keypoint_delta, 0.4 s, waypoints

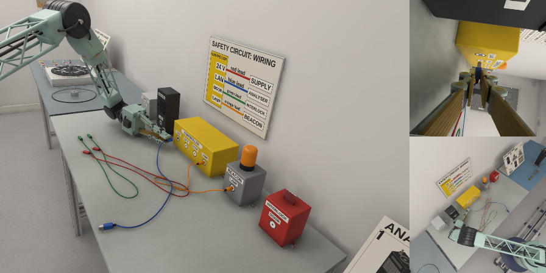R -116 573 1057, 79 8 -60, 7 -100 -5, 12. Base. Camera 626, 5 46 89, 99 -11 0

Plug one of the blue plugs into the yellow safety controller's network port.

R513501508501489499499512501 B500500500
